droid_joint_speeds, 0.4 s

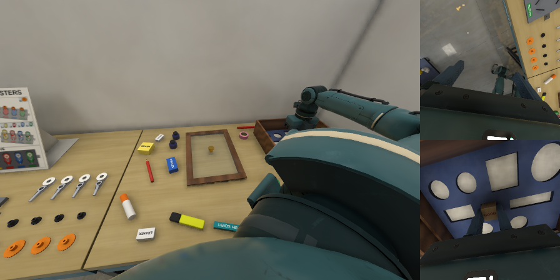R joints 92 119 -97 91 88 -86 11, 172 -668 32, 0 0 -100, -62 -78 1, 29. L joints 148 62 -129 82 112 -108 27, 425 445 287, 0 0 -100, 22 -98 0, 110. Torso joints 296. Base. Head -45 39. Camera 90 -60 435, 55 -55 -64, -71 -71 0

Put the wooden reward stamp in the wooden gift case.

[0.00, 0.00, 0.00, 0.00, 0.00, 0.00, 0.00, 0.60, 0.00, 0.00, 0.00, 0.00, 0.00, 0.00, 0.00, 0.00, 0.000, 0.000, 0.000, 0.000, 0.00, 0.00]
